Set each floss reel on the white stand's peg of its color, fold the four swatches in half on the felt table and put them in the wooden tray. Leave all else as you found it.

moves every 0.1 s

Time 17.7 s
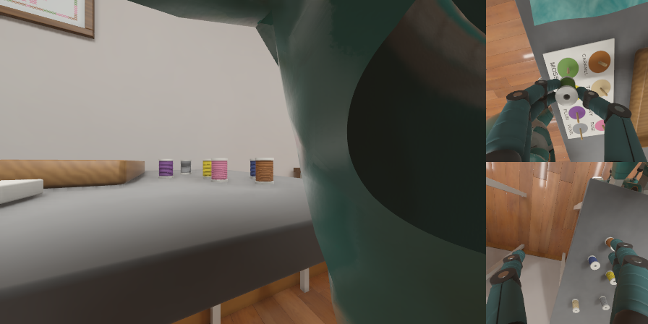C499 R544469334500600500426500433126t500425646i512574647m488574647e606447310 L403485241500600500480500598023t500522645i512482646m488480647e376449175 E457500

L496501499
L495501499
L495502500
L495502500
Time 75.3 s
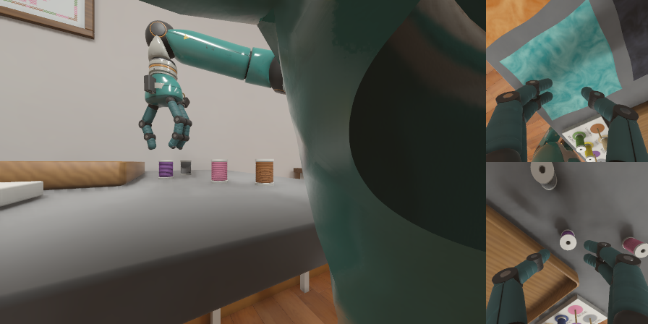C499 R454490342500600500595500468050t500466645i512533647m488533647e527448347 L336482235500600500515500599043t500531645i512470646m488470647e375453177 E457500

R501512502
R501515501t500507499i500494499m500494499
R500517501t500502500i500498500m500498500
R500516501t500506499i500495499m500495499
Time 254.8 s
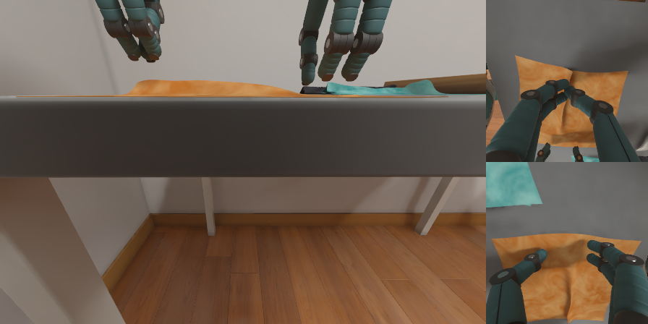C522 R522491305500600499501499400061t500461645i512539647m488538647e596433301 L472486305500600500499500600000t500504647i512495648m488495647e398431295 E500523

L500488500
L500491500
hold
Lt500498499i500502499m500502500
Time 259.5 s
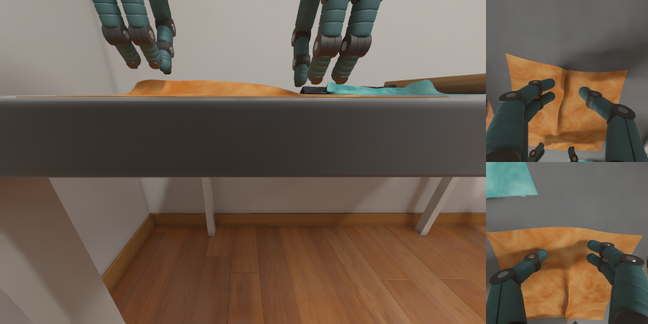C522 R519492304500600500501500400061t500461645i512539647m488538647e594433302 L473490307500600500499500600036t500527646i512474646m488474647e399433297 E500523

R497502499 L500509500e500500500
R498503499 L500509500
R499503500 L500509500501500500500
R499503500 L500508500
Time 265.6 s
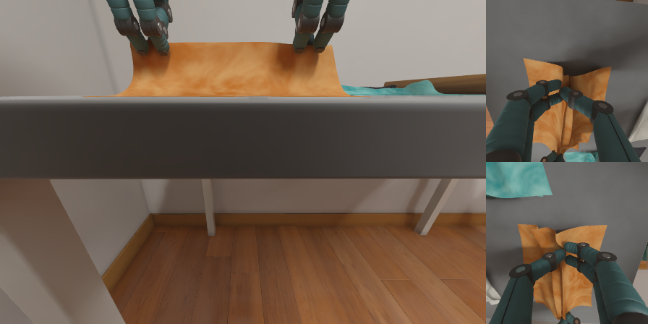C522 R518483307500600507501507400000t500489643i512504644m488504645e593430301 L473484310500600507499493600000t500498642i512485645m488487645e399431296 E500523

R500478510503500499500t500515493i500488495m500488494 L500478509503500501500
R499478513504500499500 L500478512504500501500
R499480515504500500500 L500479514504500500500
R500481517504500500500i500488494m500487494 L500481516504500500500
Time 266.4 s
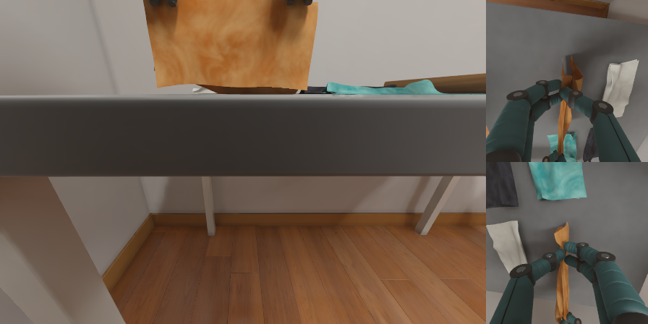C522 R518467321500599517501517401000t500489643i512503645m488503645e590424299 L473469324500599517499483599000t500498642i512485645m488487645e402425295 E500523

R500493524504500500500 L500491523504500500500
R500494524504500500500 L500493524504500500500
R500496524504500500500 L500495524504500500500
R499497525505500500500 L499496524504500500500
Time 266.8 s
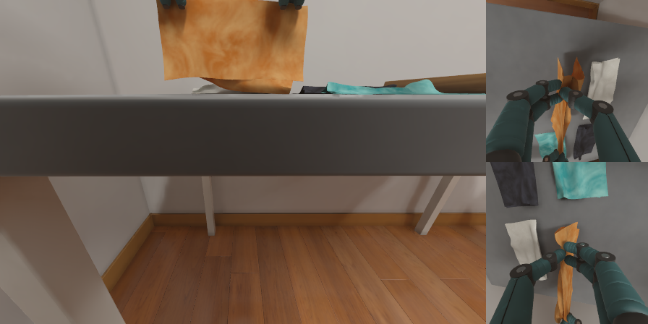C522 R518464331500597522501522403000t500489643i512503645m488503645e588424301 L473466334500597522499478597000t500498642i512485645m488487645e404425297 E500523

R499498525504500500500 L500497524504500500500
R500498523504500500500 L500498522504500500500
R500498520504500500500i500488494 L500498520503500500500
R500498517503500500500i500493497m500487494 L500498517503500500500
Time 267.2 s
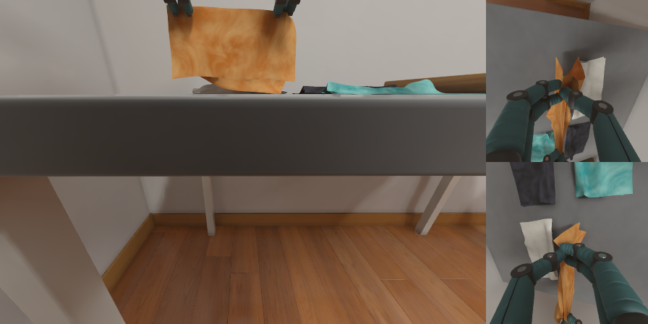C522 R517463342500596528501528404000t500491643i512497642m488503645e586425302 L472464345499596527499473596000t500498642i512485645m488487645e407426298 E500523

R500498514502500500500 L500498514
R500499512502500500500 L500499512502500500500
R500499510502500500500t500515493 L500499509502500500500
R500499507502500500500 L500499507
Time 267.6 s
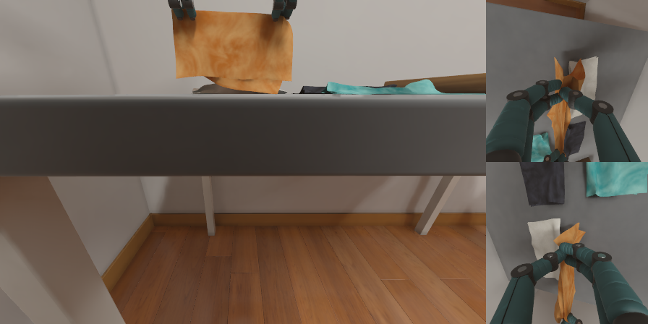C522 R517463347500595531501531405000t500491643i512497643m488503645e585425303 L472464350499595530499470595000t500498642i512485645m488487645e408426299 E500523

R500500504 L500499505501500500500
R500500502t500515492i500493496m500486493
hold
hold
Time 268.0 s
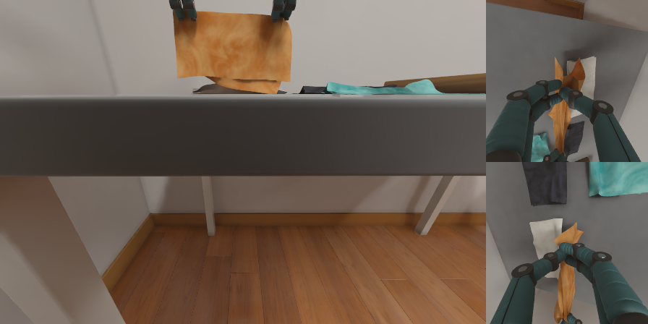C522 R517463348500595531501531405000t500491643i512497643m488503645e584426303 L472464351499595530499469595000t500498642i512485645m488487645e409426300 E500523

hold
hold
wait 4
R500502499 L500502498
R500504497501500500500 L500503497501500500500
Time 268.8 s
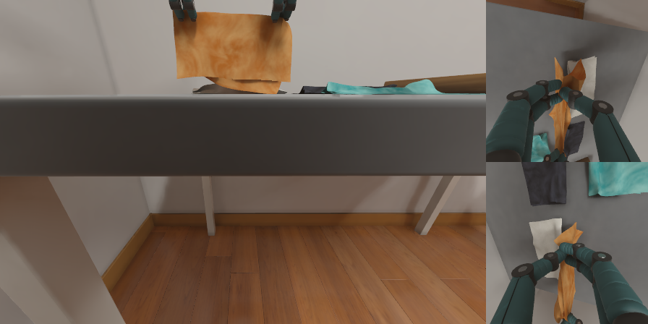C522 R517463348500595531501531405000t500491643i512497643m488503645e584426303 L472464350499595531499469595000t500498642i512485645m488487645e408426300 E500523

R500505495 L500505495502500500500
R500507493502500500500 L499506493502500500500
R500509491503500500500e507499497 L499508492502500500500e493499495
R500510490503500500500 L500509491503500500500
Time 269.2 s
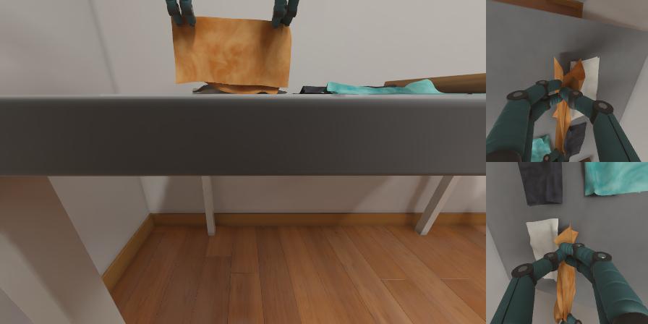C522 R517466345500594535501535406000t500491643i512497643m488503645e587426302 L472467347499594534499466594000t500498642i512485645m488487645e406426298 E500523

R500510489503500501500 L500510489503500500500
R500511489502500500500 L500511489503500500500
R500510490502500500500 L500510490503500500500
R501510490503500500500 L499510490503500500500
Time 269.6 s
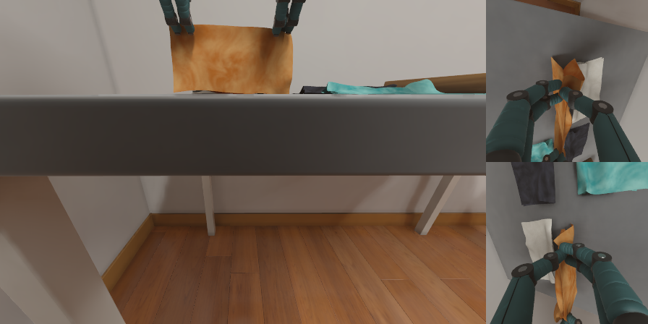C522 R517471340500592539501539408000t500491643i512497643m488503645e589427302 L472471343499592539499461592000t500498642i512485645m488487645e403427297 E500523

R501511489503500500500 L499510489503500500500
R500511489503500500500 L500510489503500500500
R500511489503500500500 L500510490503500500500
R500510490503500500500 L500510490503500500500
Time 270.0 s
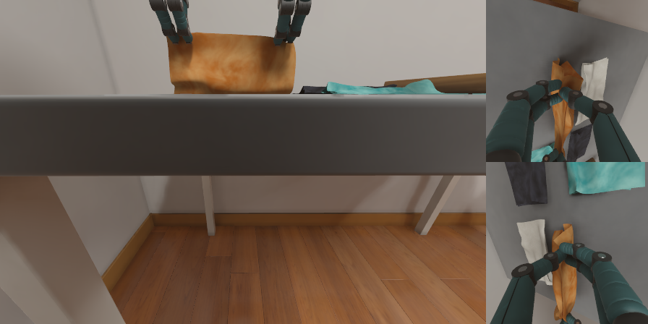C522 R517476336500590544501544410000t500491643i512497643m488503645e591428301 L472476338499590543500457590000t500498642i512485645m488487645e400428296 E500523

R501510490502500500500 L500510490502500500500
R501511489502500500500 L499511490502500500500
R501511489503500500500 L499511490503500500500
R500511489503500500500 L500510489503500500500
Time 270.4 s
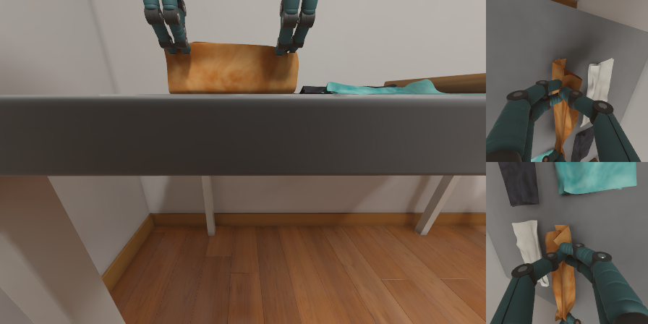C522 R518480331500588547501547412000t500491643i512497643m488503645e592429301 L472480333500588547500453588000t500498642i512485645m488487645e399430296 E500523

R500511490503500500500 L500510489503500500500
R500511490503500500500 L499510490503500500500
R500511489503500500500e500498500 L499511490503500500500
R500511490503500500500 L500511490503499500500
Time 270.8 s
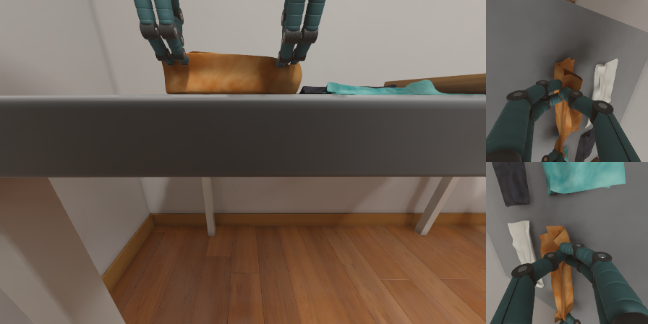C522 R518485327500586551501551414000t500491643i512497643m488503645e592429302 L472484329500586550500450586000t500498642i512485645m488487645e398431296 E500523

R501511490503500500500 L500511490503500500500
R501511490502500500500 L500511491503500500500
R500509492502499500500 L499509492503500500500
R500508493502500500500 L499507493502500500500
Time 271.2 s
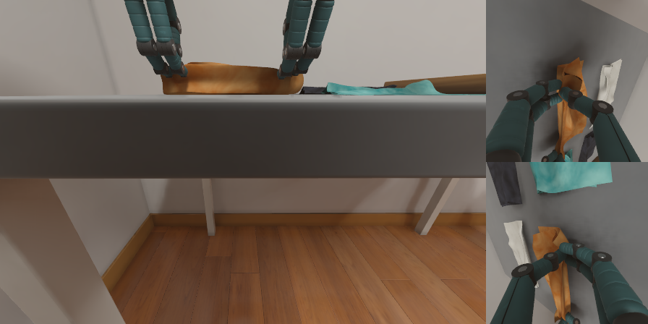C522 R518489323499584555501555416000t500491643i512497643m488503645e591431302 L472489325500584555500445584000t500498642i512485645m488487645e398432296 E500523

R501507495 L500506495501500500500
R501505497501500500500 L500505497501500500500e502498500
R500502498
hold
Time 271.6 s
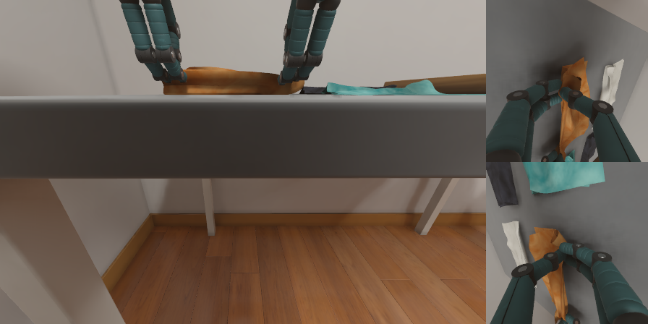C522 R518491322499583556501556417000t500491643i512497643m488503645e590431303 L472491324500583556500444583000t500498642i512485645m488487645e399432297 E500523

R500500500
hold
Lt500488493m500512496
R501499499498500500500t500508496i500501500m500494497 L500499498499500500500t500497497i500506498m500506498
R500499498497500500500t500493500i500517503m500510500 L500499497497500500500t500515502i500496500m500496500
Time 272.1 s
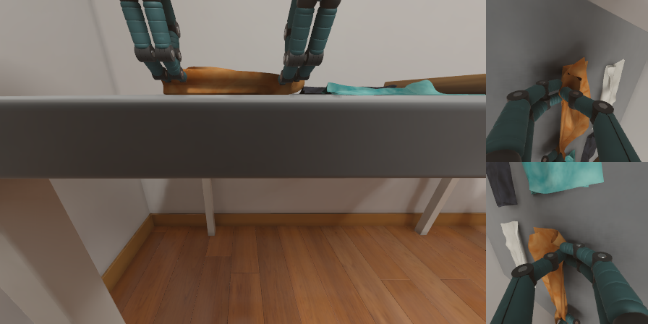C522 R518491322499584554501554416000t500491643i512499643m488504645e591431303 L472491323500584555499445584000t500499642i512485645m488487645e399432297 E500523

R500498497497500500500t500483502i500523503m500521501 L500499497496500500500t500528504i500490502m500488502
R500498497496500500500t500481503i500520503m500523502 L500499498496500500500t500529504i500488503m500486502
R500499497496500500500t500487502i500516502m500516502 L500498497496500500500t500517502i500492502m500490502
R500499497496500500500t500495501m500507501 L500498497496500500500t500506500m500496500
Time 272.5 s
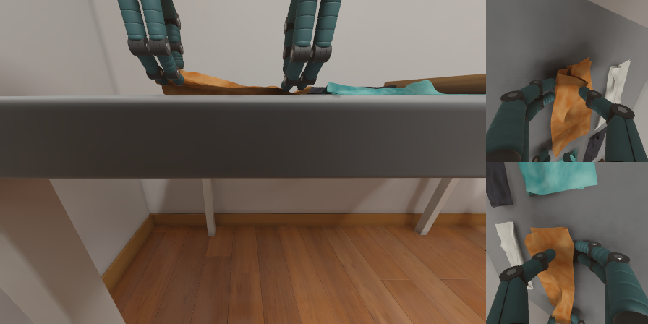C522 R518491320500587550501550413033t500473646i512522647m488525647e591431303 L472490322499587549499451587035t500527646i512475647m488474647e398431296 E500523

R500499497496500500500t500499500i500506500m500502500 L500498497496500500500
R500498497496500500500 L500499497496500500500
R500498498496500500500 L500499497496500500500
R500498498496500500500 L500498498496500500500
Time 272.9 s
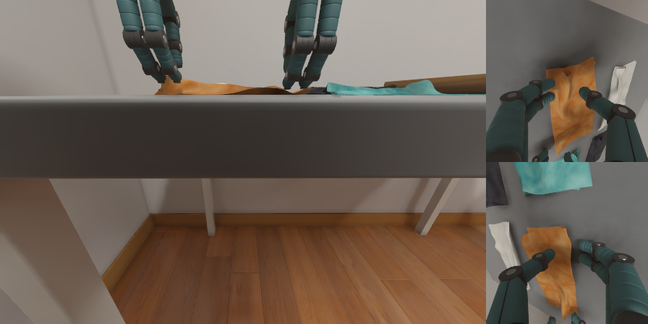C522 R518490319499590544501544410036t500473645i512526646m488526647e592431302 L472490321499590544499456590036t500527645i512474647m488474647e398431296 E500523

R500497498496500500500 L500497498496500500500
R500495499495500500500 L500495499495500500500
R500492499493500500500 L500492499493500500500
R500489499491500500500 L500489499490500500500
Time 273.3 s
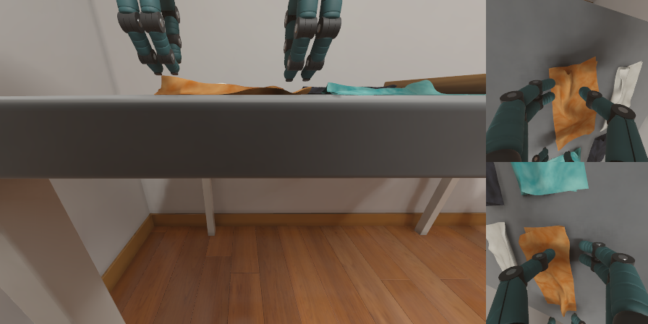C522 R518488318499593538501538407036t500473645i512526646m488526647e592430302 L472488320500593537499463593036t500527645i512474647m488474647e398430295 E500523

R500486500488500499500 L500486500488500500500
R500484501486500499500 L500484500486500500500
R499485501487500500500 L500485500487500500500
R499488501489500500500e499496499 L500487500489501500500
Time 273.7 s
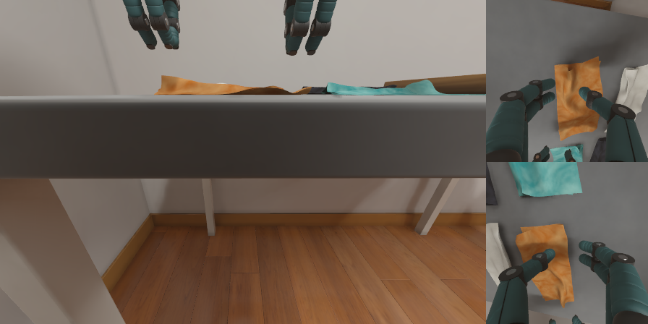C522 R518481318500598518502518402036t500473645i512526646m488526647e592430301 L472481320500599517499483599036t500527645i512474647m488474647e399429296 E500523

R500491501492500500500 L501491500492501500500
R500493501495500500500 L501494501495500500500
R500497500497500500500 L500497501497500500500
hold
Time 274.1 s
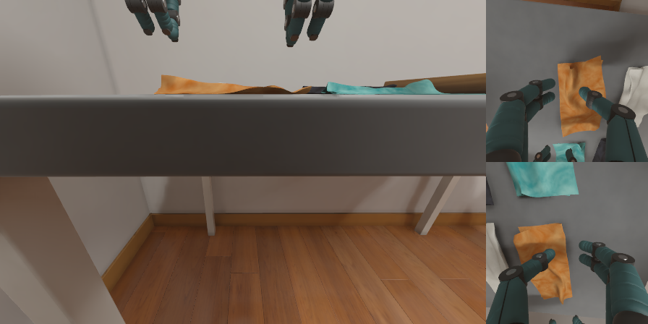C522 R518478318500599511502511401036t500473645i512526646m488526647e591428301 L472478320500599510500490599036t500527645i512474647m488474647e400429296 E500523

R500500500
hold
Rt500504500i500496500m500496500 Lt500496500i500505500m500504500
R500501503t500512500i500488500m500488500 L500500503500499500500t500488500i500513500m500512500e501497499
R500502507t500512500m500488500 L500501506t500488500m500512500
R499503510499499500500t500503499i500498499m500497499 L500503509499499500500t500497499i500503499m500502499
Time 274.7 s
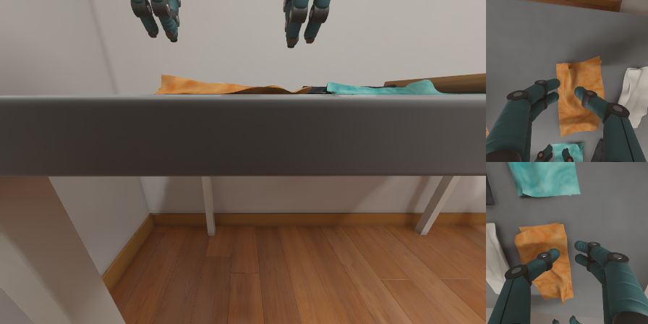C522 R518479319500599510502510401022t500480646i512519647m488520647e591429302 L472478321500600510499490599022t500520646i512482647m488480647e401428296 E500523

R499503514498499500500t500509497i500493498m500492498 L500505512498499500500t500491497i500508497m500508498
R499504518497499500500t500502500i500499500m500498500 L500505516497498500500t500497499i500503499m500502499
R499505520497498500500t500509497i500493498m500492498 L500506519497498500500t500490497i500509498m500508498
R498506521497498500500t500514494i500489496m500489496 L500510518497498500500t500486494i500512496m500511496
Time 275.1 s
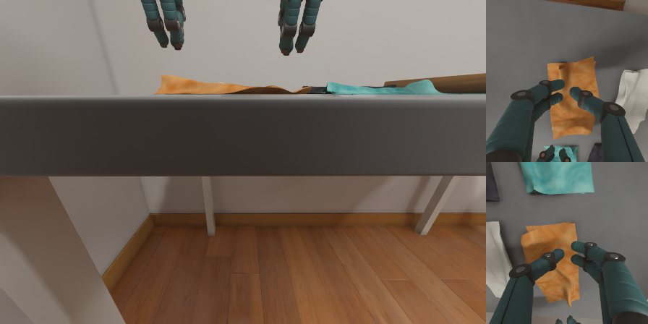C522 R517480325500600507503507400010t500487644i512514646m488513646e589432304 L472480326500600506497494600008t500513644i512488645m488487645e403431299 E500523

R498507521497498500500t500500501i500500501m500499500 L500513516497498500500t500503502i500498501m500500501
R498512518497498500500t500502500i500498500m500498500 L500517511497498500500
R499517514498498500500t500491504i500505503m500506503 L500520507497498500500m500494503
R500519507498498500500 L500519503498498500500
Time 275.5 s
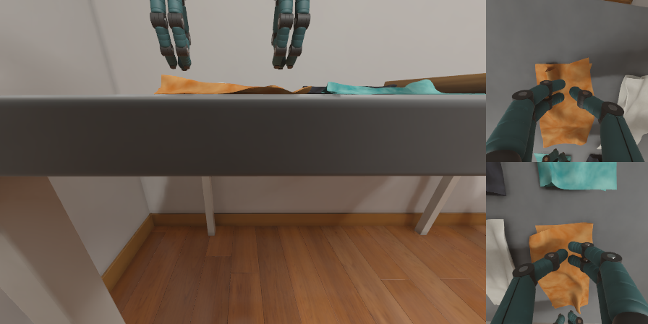C522 R516486334500600501507501400000t500492643i512510645m488509645e586436307 L472488332500600501493499600008t500513645i512489646m488488646e404435302 E500523

R500518503 L500517501i500498501
R500515501t500497501 L501515500
R500512500 L500512500
R500508500 L500507499
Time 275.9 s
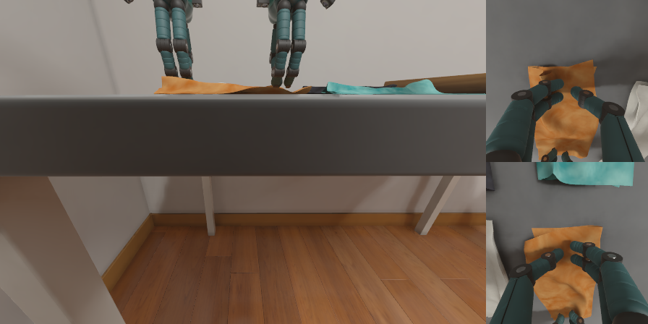C522 R516492335500600500508500400009t500486645i512513646m488512647e586439308 L472494333499600500492500600010t500514645i512487647m488487646e404438303 E500523

R500505500 L500505500
R500502499
hold
R500500500
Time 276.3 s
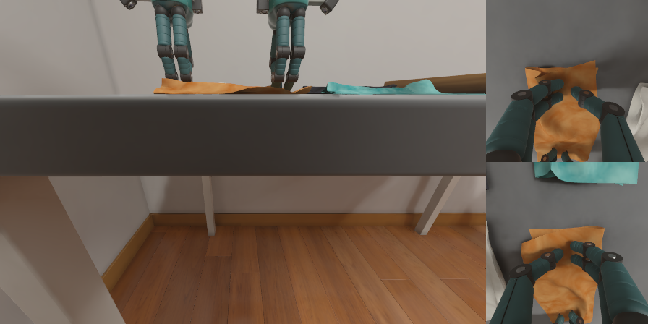C522 R516494334500600500508500400010t500486645i512513647m488512647e586440308 L472496333500600500492500600010t500514645i512487647m488487646e404438303 E500523

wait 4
R500501500 L500501500
R500502500
R500502500 L500502500
R500502500
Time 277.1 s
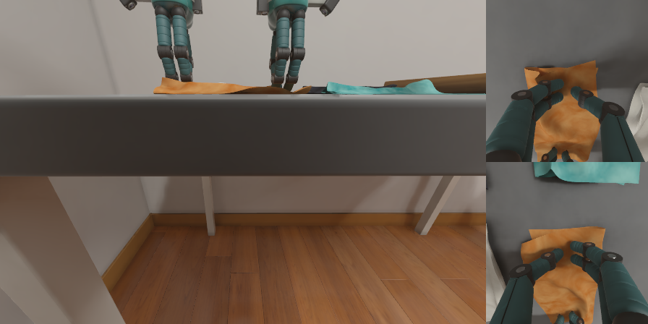C522 R516494335500600500508501400010t500486645i512513647m488512647e586440308 L472496333500600500492500600010t500514645i512487647m488487646e404439303 E500523

L500501500
Rm500501500 L500501500
L500502500
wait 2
L500501501
R500501500500501500500i500501500 L500501504500501500500
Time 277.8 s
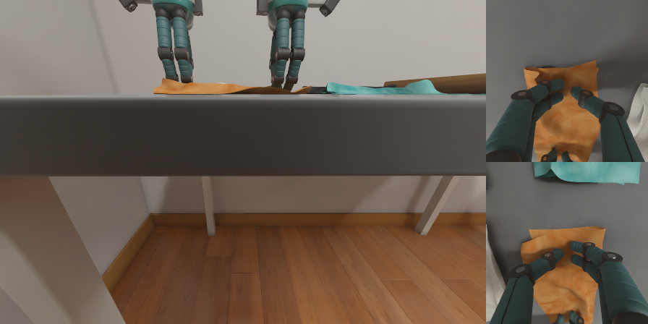C522 R516494335500600501508501400010t500486645i512513646m488513646e586440308 L472496333500600500493500600010t500514645i512487647m488487646e404439303 E500523

R500501500499502500500 L501501506500502500500
R501502500499502500500 L501501506500502500500
R501502500500502500500 L501501506500502500500
R501501500500503499500t500499501 L501501506500502499500
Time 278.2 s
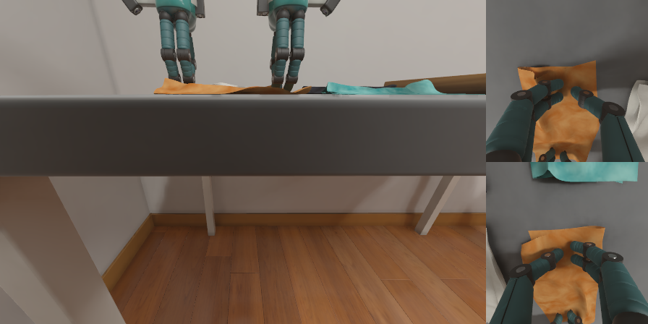C522 R517494335500600500504500400010t500486645i512513646m488513646e586440308 L473496335500600500496500600010t500514645i512487647m488487646e405439304 E500523

L501501506500503499500
R500501500500502500500 L501501506500503500500
R501502500500503500500 L501501506500502500500
R501502501499503500500 L501501506500502500500
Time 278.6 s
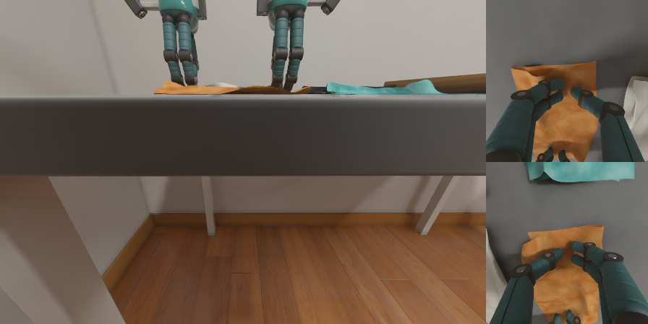C522 R517494335500600501501501400010t500486646i512513646m488513646e586440308 L473496337500600500499500600010t500514645i512487647m488487646e406440304 E500523

R501501501499502500500 L501501506500502500500
R501501500500502500500 L501501506500502500500
R501502500500502500500 L501501506500503500500i500501500
R501502501500503500500 L501501506
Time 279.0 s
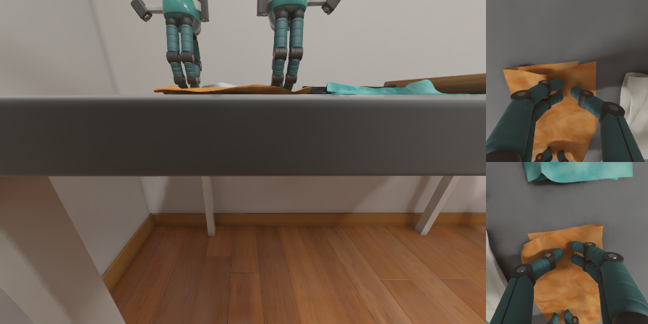C522 R517494335500600500498500400010t500486646i512513646m488513646e586440308 L473496340500600499503501600010t500514645i512487647m488487646e408440305 E500523

R501501501499503500500 L501501506500502500500
R501501500499502499500 L501501506500502500500
R501502500500502499500 L501501504500502500500
R501502501500501500500 L501501502
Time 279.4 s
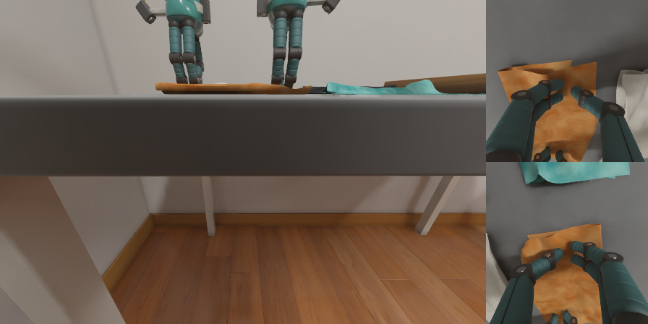C522 R517494335500600500495500400010t500486646i512513646m488513646e586440308 L474496342500600499505501600010t500514645i512487647m488487646e409441306 E500523

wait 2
Rt500498500
hold
L500499500
R500501500 L500497500
Rt500498501 L500494500
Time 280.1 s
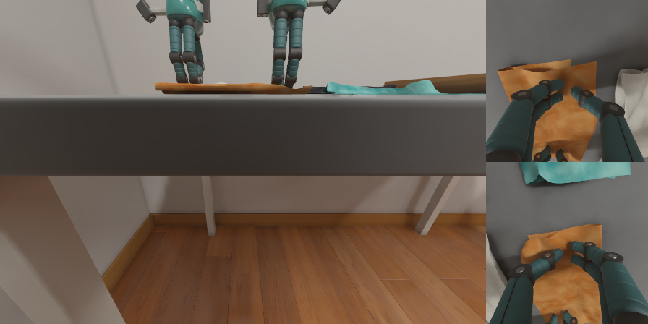C522 R517494335500600500495500400010t500486645i512513646m488513646e586440308 L474496342500600499506501600010t500514645i512487647m488487646e409441306 E500523

L500491499
L500490496501499499500
L499491492
L499494487500499500500
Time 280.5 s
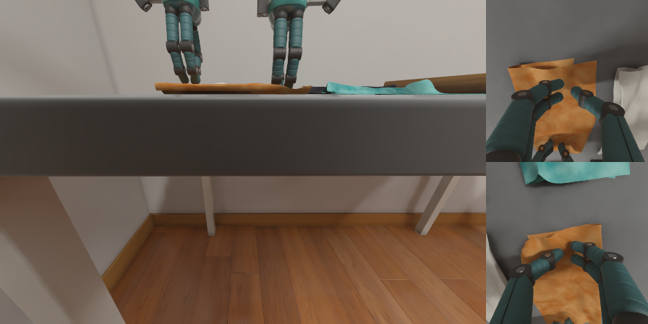C522 R517494335500600500495500400011t500486645i512513646m488513646e586440308 L474492341501600500505500600010t500514645i512487647m488487646e408439305 E500523

L499497485
L499501485500499500500
L499505486
L499509490
